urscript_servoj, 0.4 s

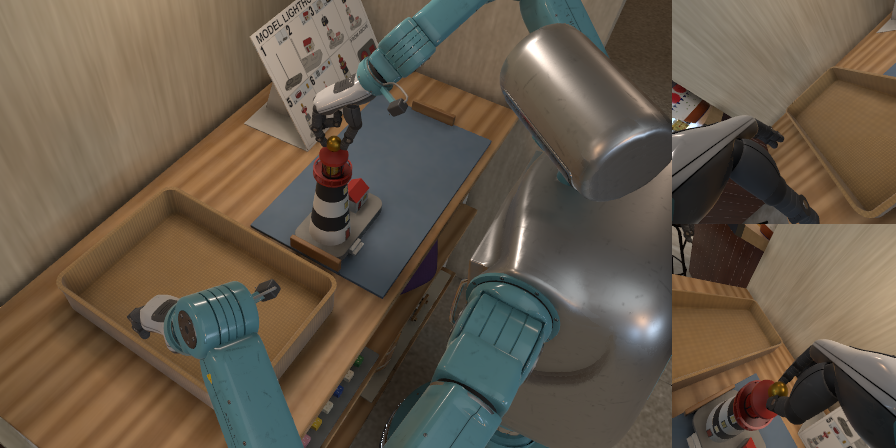R joints 140 25 -111 113 89 -57 70, 479 -23 275, -2 2 -100, 93 38 -1, 9, tips 16 30 124, 15 63 125, 7 45 63. L joints 11 82 24 121 78 -83 28, 443 422 247, 0 0 -100, -100 0 0, 96, tips 15 12 123, 21 -106 124, 4 -106 125. Torso joints 251. Base. Camera 85 646 975, 32 -56 -77, -84 -53 4
servoj([2.4439, 0.4298, -1.9323, 1.9707, 1.5467, -0.9981, 1.2177]) # right
rq_move(230) # right
set_thumb([0.016, 0.030, 0.124]) # right
set_index([0.015, 0.063, 0.125]) # right
set_middle([0.007, 0.045, 0.063]) # right
servoj([0.1911, 1.4310, 0.4216, 2.1133, 1.3627, -1.4485, 0.4845]) # left
rq_move(0) # left
set_thumb([0.015, 0.012, 0.123]) # left
set_index([0.021, -0.106, 0.124]) # left
set_middle([0.004, -0.106, 0.125]) # left
set_torso([0.251])
set_base([0.000, 0.000, 0.0000])

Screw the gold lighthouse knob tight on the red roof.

servoj([2.4541, 0.4126, -1.9348, 1.9649, 1.5506, -1.0267, 1.2728]) # right
rq_move(255) # right
set_thumb([0.024, 0.067, 0.106]) # right
set_index([0.023, 0.028, 0.107]) # right
set_middle([0.007, 0.044, 0.064]) # right
set_base([0.000, 0.000, -0.0001])
